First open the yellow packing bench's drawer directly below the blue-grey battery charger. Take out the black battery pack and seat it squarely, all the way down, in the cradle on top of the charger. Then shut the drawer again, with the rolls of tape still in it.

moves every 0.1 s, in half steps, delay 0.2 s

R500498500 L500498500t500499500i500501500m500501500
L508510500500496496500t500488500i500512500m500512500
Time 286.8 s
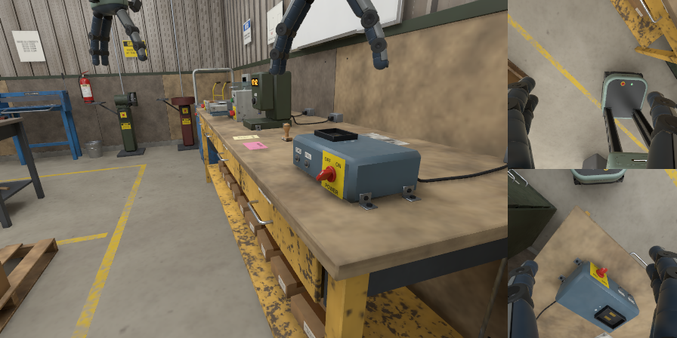C519 R527495353500600500412500548126t500425646i512574647m488574647e520444331 L425485412500600500588500452126t500575645i512426647m488426647e423434390

L520532502502492492500t500488500i500512500m500512500
L536562506504484484500t500490500i500511500m500511500
L552592510506476476500t500493500i500511500m500511500
L564614511506470470500t500494500i500511500m500511500
L570628513504466466500t500494500i500511500m500511500
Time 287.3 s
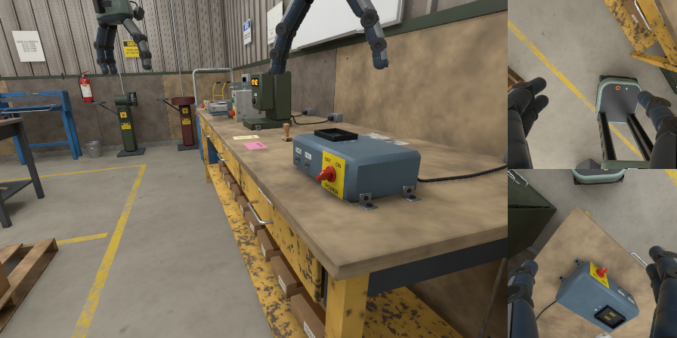C519 R527495353500600500412500548126t500425646i512574647m488574647e520444331 L430493414508600502591494459103t500561646i512442647m488442647e424442389

L574634513504464464500t500494500i500511500m500511500
L576636515502464462500t500493500i500511500m500511500
L578636515500466462500t500492500i500504500m500504500
L578636515500466462500t500491500i500505500m500505500
L578636515498468462500t500491500i500504500m500504500
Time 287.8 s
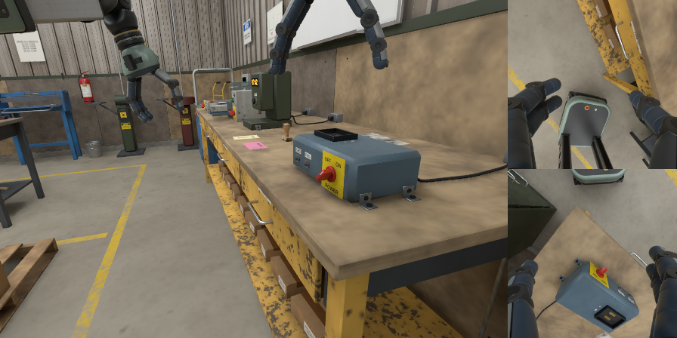C519 R527495353500600500412500548126t500425646i512574647m488574647e520444331 L446521417531595508594471482077t500551646i512457647m488457647e425468387

L578636515496468462500t500502500i500501500m500501500
L578638515494470464500t500494499i500508499m500508499
L580638515494472464500t500498500i500501500m500501500
L582636517494474466500t500496500
L582634517494476468500t500498500i500498500m500498500
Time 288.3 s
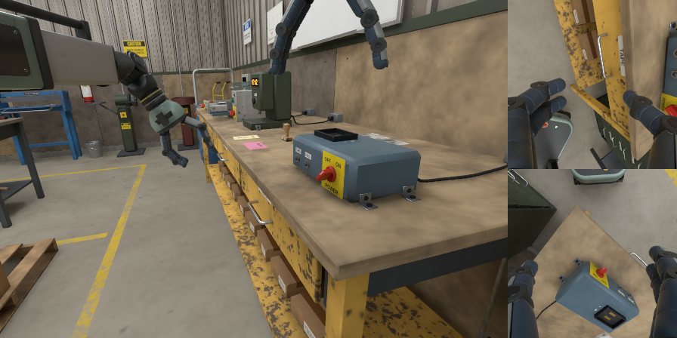C519 R527495353500600500412500548126t500425646i512574647m488574647e520444331 L464550420552584514585447503062t500543646i512463647m488463647e428497387

L582628519494478472500
L580620517494484476500
L570598517496488482500t500499500
L556574513
L536546508
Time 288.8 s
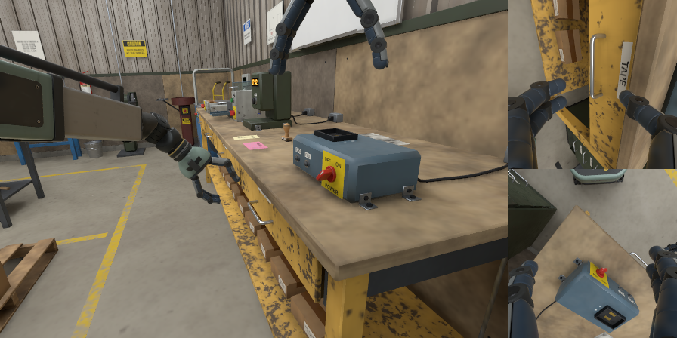C519 R527495353500600500412500548126t500425646i512574647m488574647e520444331 L482578424566573518570431518062t500541646i512461647m488461647e436524390

L518522504
hold
L502500500500500500500
hold
hold
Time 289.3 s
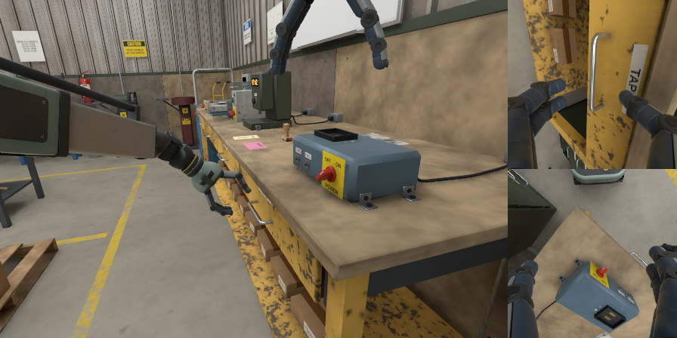C519 R527495353500600500412500548126t500425646i512574647m488574647e520444331 L485582425567572519569431519062t500540646i512461647m488461647e439530391

hold
hold
L500496500
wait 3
Rt500506500i500493500m500493500 L510506502t500495500i500505500m500505500
Rt500512500i500488500m500488500 L518516504
Rt500511500i500489500m500489500 L528526504t500495500i500505500m500505500
Rt500502501i500499501m500499501 L532532506t500495500i500505500m500505500
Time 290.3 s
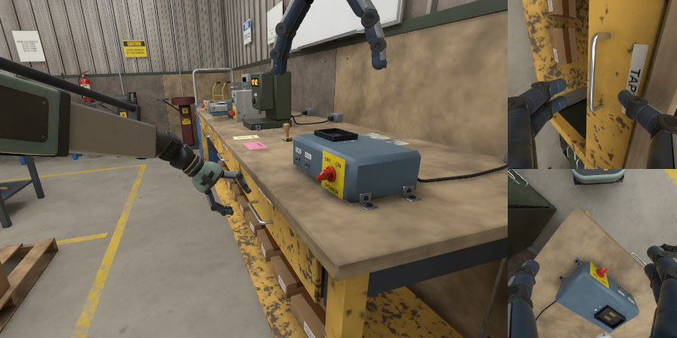C519 R527495353500600500412500548118t500432646i512566647m488566647e520444331 L486583426567572519570431519056t500537646i512464647m488464647e440530391

Rt500512502i500492502m500492502 L534534506500498500500t500495500i500505500m500505500
Rt500500499i500498499m500498499 L536536508t500494500i500505500m500505500
Rt500500498i500499498m500499498 L536534506t500494500i500505500m500505500
Rt500500499i500500499m500500499 L534534508t500494500i500505500m500505500
Rt500517501i500489501m500489501 L528528504t500494500i500505500m500505500
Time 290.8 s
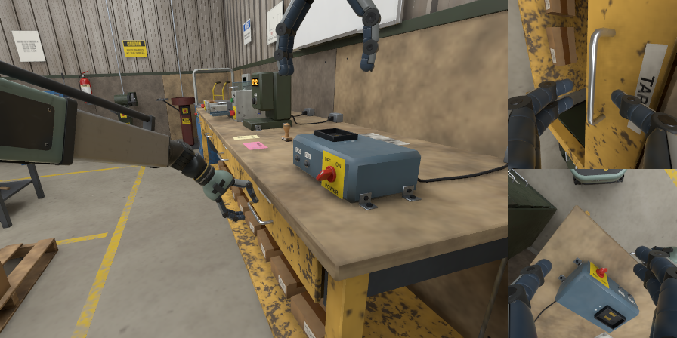C519 R527495353500600500412500548103t500439646i512559647m488559647e520444331 L493590427567572519569431519041t500529646i512471647m488471647e447537393

Rt500499500i500501500m500501500 L522522504t500494500i500505500m500505500
Rt500495499 L514512502t500494500i500505500m500505500
Ri500506499m500506499 Lt500494500i500505500m500505500
Lt500494500i500505500m500505500
Lt500494500i500505500m500505500
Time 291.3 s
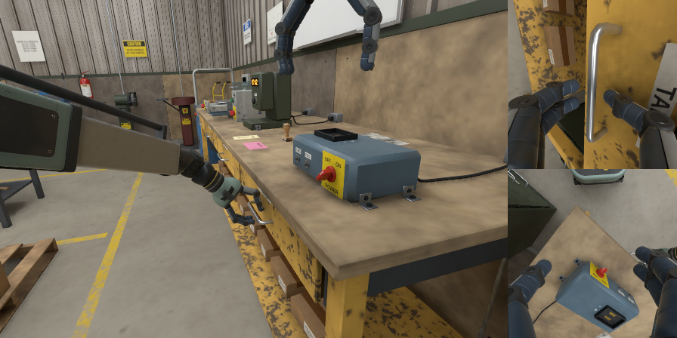C519 R527495353500600500412500548103t500440646i512560647m488560647e520444331 L498595428567572519569431519024t500520646i512479647m488479647e450541394

L500498500t500494500i500505500m500505500
Lt500494500i500505500m500505500
Lt500494500i500505500m500505500
Lt500494500i500505500m500505500
Lt500495500i500505500m500505500
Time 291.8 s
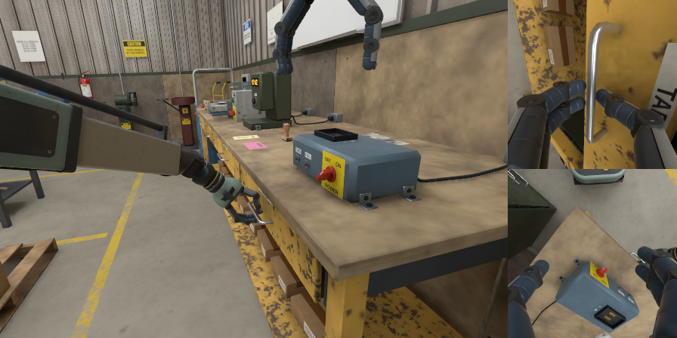C519 R527495353500600500412500548104t500439646i512560647m488560647e520444331 L498595428567572519569431519008t500511646i512486647m488486647e450541394

R498500502 L496498498i500505500m500505500
R488502516500506504500 L474498492t500499500i500505500m500505500
R474506534500514508500 L446498484t500499499i500506500m500506500
R457510560502524514500 L412500475t500489495i500505498m500505498
R441514581502530518500 L384498467t500476487i500512493m500512493
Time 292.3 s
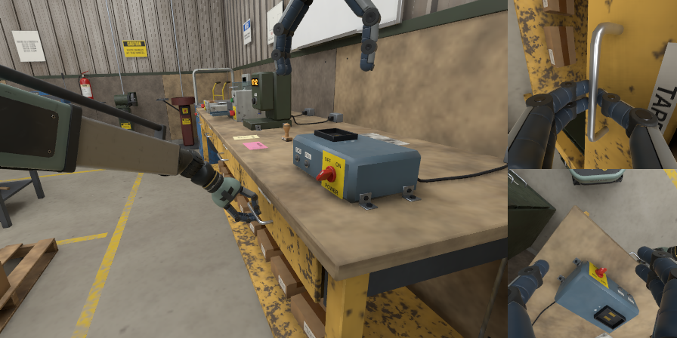C519 R525496356498600500414498551104t500439646i512560647m488560647e520444333 L495595427567572519569431519002t500512648i512493647m488493647e448541393

R427518597500536522500 L366498461t500466479i500518489m500518489
R421520607498540526500 L358496459t500468479i500519488m500519488
R419520611498542526500 L358496459t500476485i500518490m500518490
R419520611496542526500 L360494459t500477484
R425520603496538526500 L360494459
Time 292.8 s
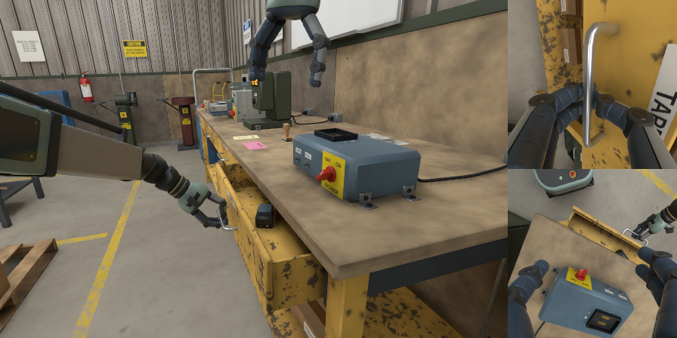C519 R511500376483599502431487571104t500439646i512560647m488560647e516447351 L470595420567572519569430519000t500500643i512497644m488497644e426541385

R431518593496534524500 L358494459
R445514573496526518500 L362494461
R458510552498520514500 L368494463
R476504530 L390494469
R490500514500506504500 L416494477
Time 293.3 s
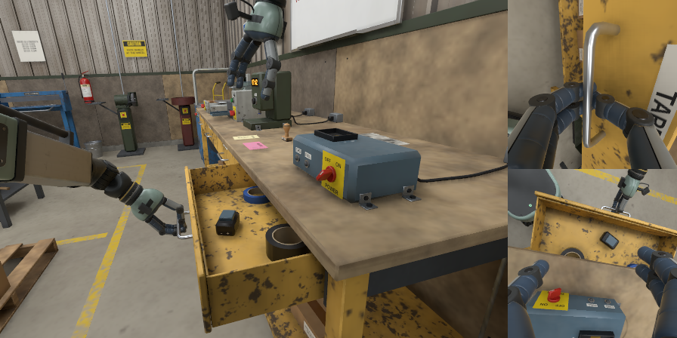C519 R497504394469595504451481585104t500439646i512560647m488560647e512452368 L442595412567572519569430519000t500500643i512497644m488497644e403540377

L448494486
hold
hold
hold
hold
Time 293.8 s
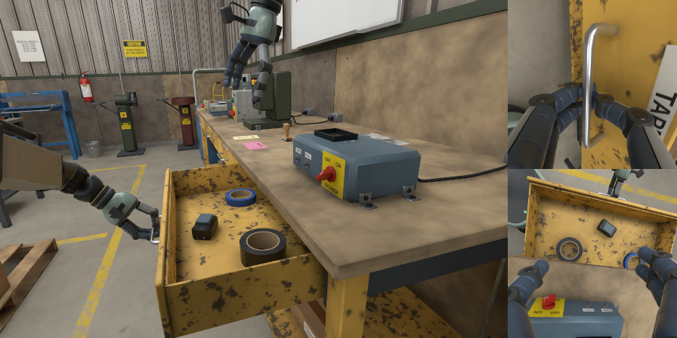C519 R496504396468595504454480586104t500439646i512560647m488560647e511452369 L431595409567572519569431520000t500500643i512497644m488497644e394540375

hold
hold
R502496496
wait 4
R492514504500516498500t500507500i500490500m500490500
R484530510498534496500
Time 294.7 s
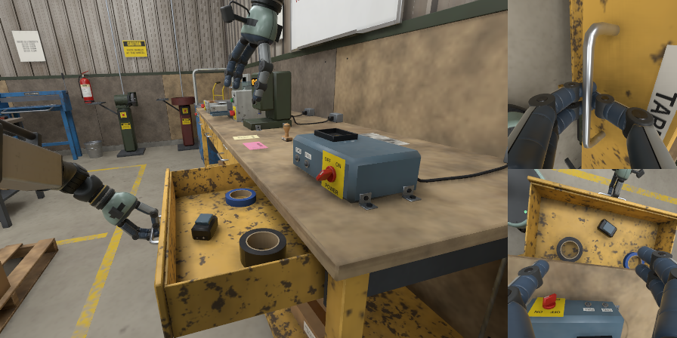C519 R496504396468595504454480586104t500439646i512560647m488560647e512452369 L431595409567572519569431520000t500500643i512497644m488497644e394540375

R472554518498556496500t500505500i500495500m500495500
R464568524498574494500i500497500m500497500
R458580528500584496500
R458584528502590498500t500502500
R456586530504592502500t500501500
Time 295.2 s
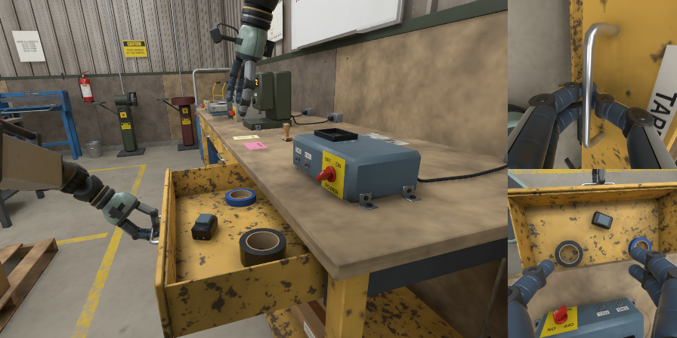C519 R491515400475596514490483598089t500445646i512551647m488551647e503461367 L431595409567572519569431520000t500500643i512497644m488497644e394540375

R454588530506592504500t500506500i500494500m500494500
R454588530508592508500t500502500i500498500m500498500
R454590528512592510500i500501500m500501500
R456592528514592514500
R456594528516590518500
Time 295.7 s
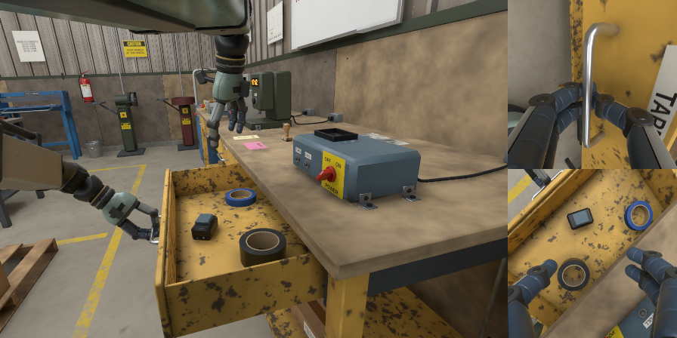C519 R481534407487594531553480582082t500449646i512548647m488548647e489478363 L431595409567572519569431520000t500500643i512497644m488497644e394540375

R454598528518590520500
R452600528520588524500
R448606528522586526500
R444612527524584528500
R444616523524576528500
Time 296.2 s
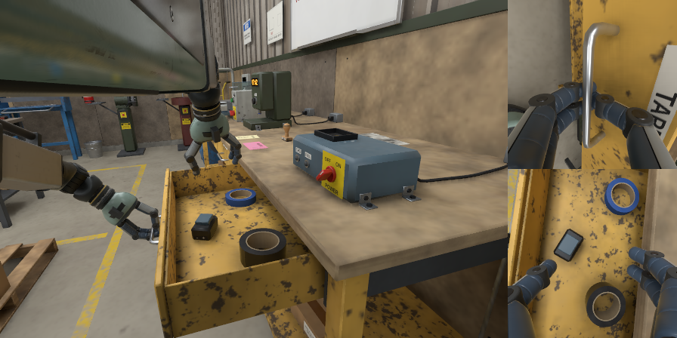C519 R472555414500588547594484530085t500448646i512550647m488550647e475499361 L431595409567572519569431520000t500500643i512497644m488497644e394540375

R446614516524564526500
R460598510518544520500
R476574504512526512500
R490544500
hold
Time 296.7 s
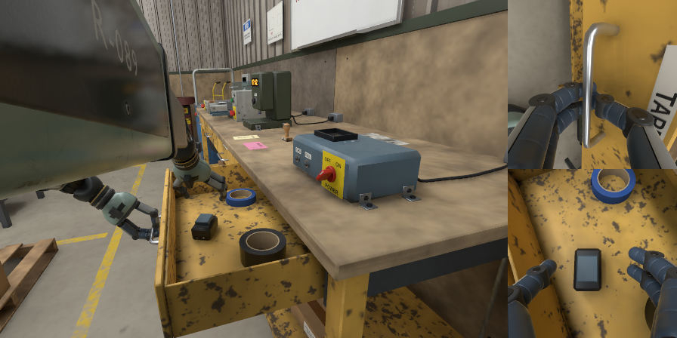C519 R463577418508581558599499488085t500448646i512550647m488550647e462521359 L431595409567572519569431520000t500500643i512497644m488497644e394540375

hold
hold
R500498500
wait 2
R500520500t500505500i500495500m500495500
R498544500
R498562500i500495500m500495500
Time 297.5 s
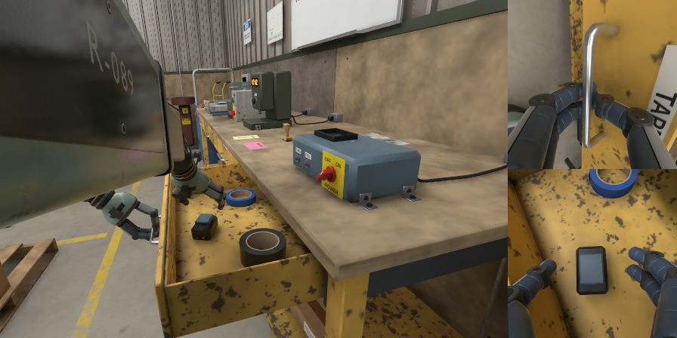C519 R462580418509581558599500486084t500448646i512550647m488550647e462524359 L431595409567572519569431520000t500500643i512497644m488497644e394540375

R496568498t500502500i500496500m500496500
R498562498t500502500
R500554498t500502500
R500534498t500501500i500497500m500497500
Rt500507500i500493500m500493500
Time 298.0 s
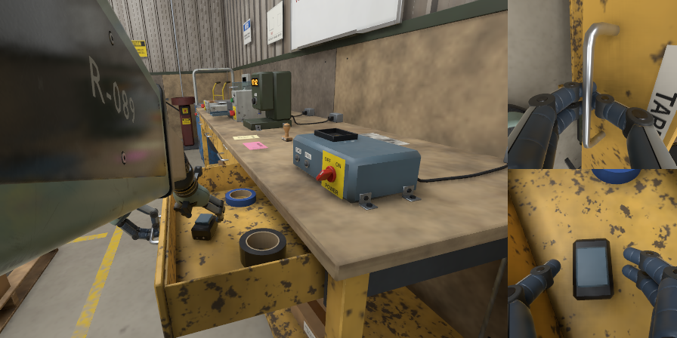C519 R461592419509581558599499486072t500454646i512543647m488543647e461535360 L431595409567572519569431520000t500500643i512497644m488497644e394540375

Rt500503500i500498500m500498500
Rt500501500i500502500m500502500
R502498500t500498500
hold
hold
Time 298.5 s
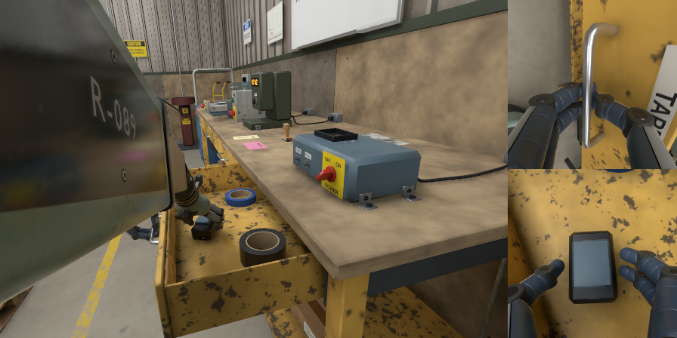C519 R461596418509581558599500486067t500457646i512542647m488541647e461537360 L431595409567572519569431520000t500500643i512497644m488497644e394540375

Rt500505500i500495500m500495500
hold
Rt500505500i500495500m500495500
Rt500505500i500495500m500495500
Rt500505500i500495500m500495500
Rt500505500i500495500m500495500
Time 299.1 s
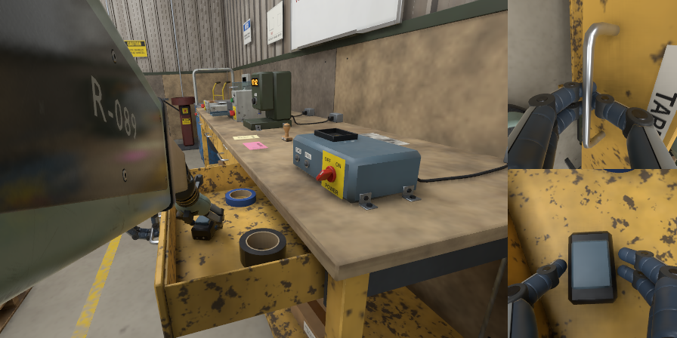C519 R462596418509581558599500486059t500462646i512537647m488537647e461538360 L431595409567572519569431520000t500500643i512497644m488497644e394540375

Rt500500499i500495500m500495500
Rt500501500i500499500m500499500
Rt500513497i500491498m500491498
Rt500526493i500483496m500483496
R500494498t500534488i500476493m500476493
R502476498t500532489
R504452498500498502500t500532489i500475493m500475493
R510418500
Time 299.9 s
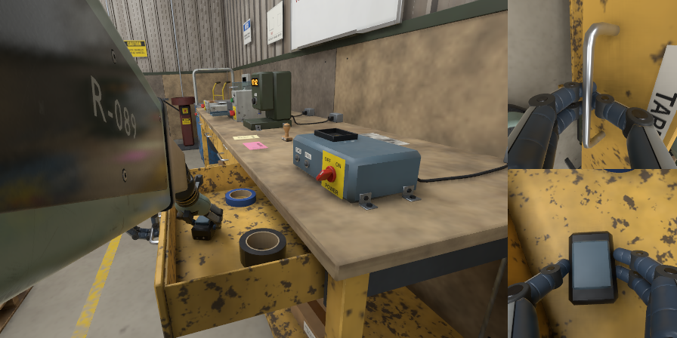C519 R461596418509581558599499486049t500467645i512532646m488532646e461537360 L431595409567572519569431520000t500500643i512497644m488497644e394540375

R522392496500498502500
R540372496502496502500
R558364491504494504500
R576368487506490504500
R590374485506488504500
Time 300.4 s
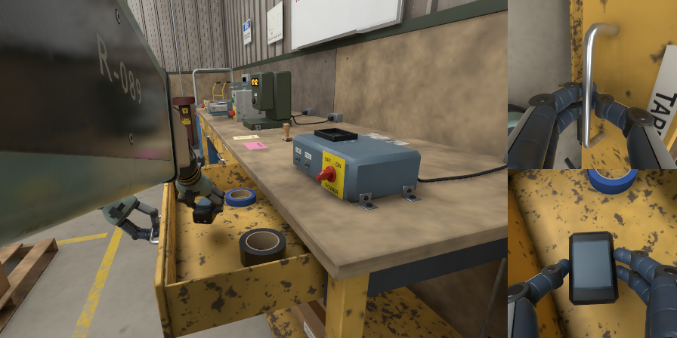C519 R466577418506581559599501488049t500467645i512532646m488532646e467519358 L431595409567572519569431520000t500500643i512497644m488497644e394540375

R602382479508486504500
R608386477510484504500
R614392471512484502500
R618398469514482502500
R624408467514482502500
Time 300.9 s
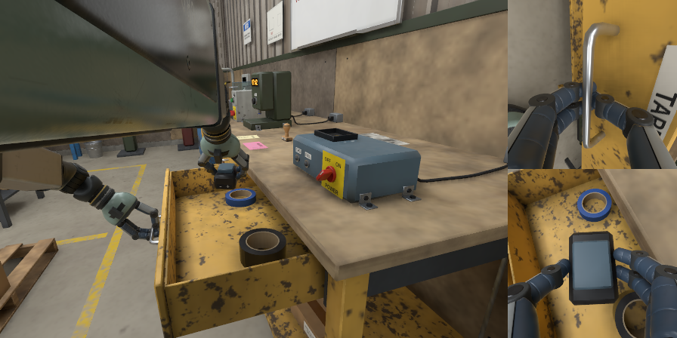C519 R485552415498578563600504498049t500467645i512532646m488532646e489500350 L431595409567572519569431520000t500500643i512497644m488497644e394540375

R628414465516480500500
R632420463516480500500
R634424463518480500500
R636428463518480500500
R636430463520480498500
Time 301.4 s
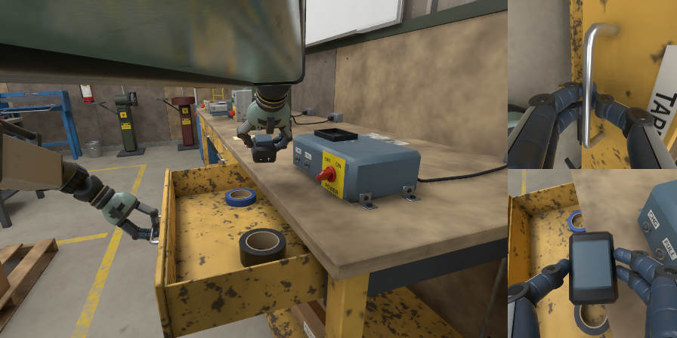C519 R511534408488571570599505512048t500467645i512532646m488532646e515490340 L431595409567572519569431520000t500500643i512497644m488497644e394540375

R628436463518482498500
R614444467518484498500
R590456473514488498500
R564468481510492498500
R536480488
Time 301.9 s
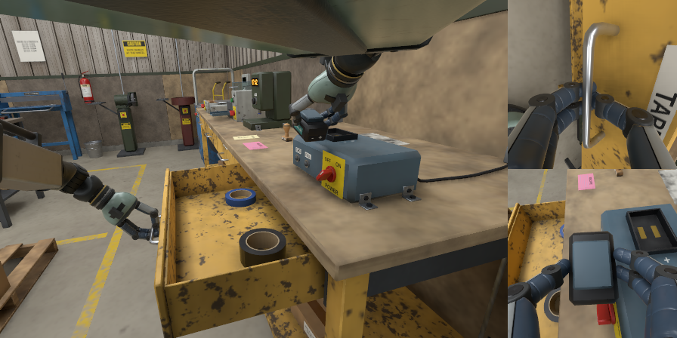C519 R537521401479561576597501525048t500467645i512532646m488532646e540484331 L431595409567572519569431520000t500499643i512497644m488497644e394540375

R518488494
hold
hold
R500496498
hold
